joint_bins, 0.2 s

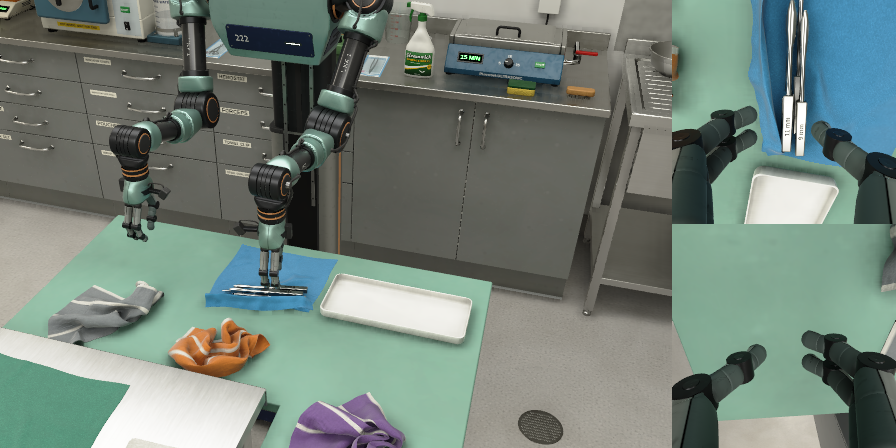R joints 15 -8 91 -8 -105 0, 495 -195 932, 1 1 -100, 100 0 1, 31, tips 0 -24 145, 12 24 147, -12 24 146. L joints 25 -9 74 -8 -99 13, 550 163 926, 0 1 -100, -98 -18 0, 48, tips 0 33 145, 12 -32 147, -12 -32 146. Torso joints 860. Base. Camera 1707 674 1884, -80 -25 -55, -31 95 1

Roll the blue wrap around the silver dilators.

128 128 128 129 128 128 64 128 128 128 128 128 128 128 128 128 128 128 128 128 128 128 97 128 128 128 128 128 128 128 128 128 128 128 124 128
